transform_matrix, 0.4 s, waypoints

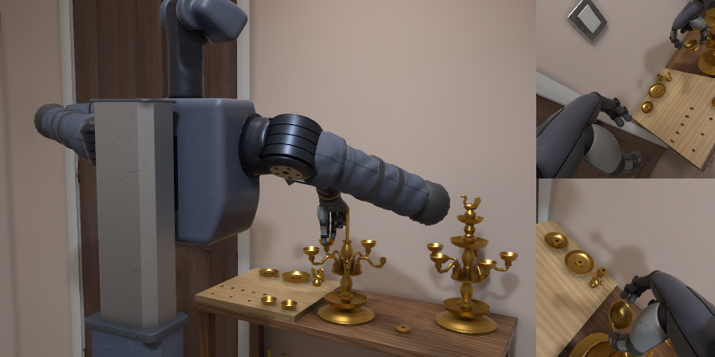R 529 -125 190, -2 0 -100, 99 15 -2, 53, tips 15 13 124, 24 81 125, 7 81 125, -10 40 64, -21 39 58. L 460 220 343, 0 0 -100, -86 50 0, 47, tips 15 -16 124, 24 -78 126, 7 -77 125, -10 -40 66, -22 -39 59. Base. Camera -876 -654 529, 89 45 -12, 45 -89 0
right matrix: -0.148 0.989 -0.018 0.529 0.989 0.148 0.004 -0.125 0.007 -0.018 -1.000 0.190; gripper: 0.053; thumb: 0.015 0.013 0.124; index: 0.024 0.081 0.125; middle: 0.007 0.081 0.125; ring: -0.010 0.040 0.064; little: -0.021 0.039 0.058
left matrix: -0.504 -0.864 -0.004 0.460 -0.864 0.504 0.001 0.220 0.001 0.004 -1.000 0.343; gripper: 0.047; thumb: 0.015 -0.016 0.124; index: 0.024 -0.078 0.126; middle: 0.007 -0.077 0.125; ring: -0.010 -0.040 0.066; little: -0.022 -0.039 0.059
base: 0.000 0.000 0.000

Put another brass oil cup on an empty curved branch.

right matrix: -0.166 0.986 -0.018 0.522 0.986 0.166 0.005 -0.105 0.008 -0.017 -1.000 0.203; thumb: 0.015 0.012 0.124; index: 0.023 0.080 0.125; ring: -0.010 0.040 0.066; little: -0.021 0.039 0.059
left ring: -0.010 -0.040 0.065
base: 0.000 0.000 0.001
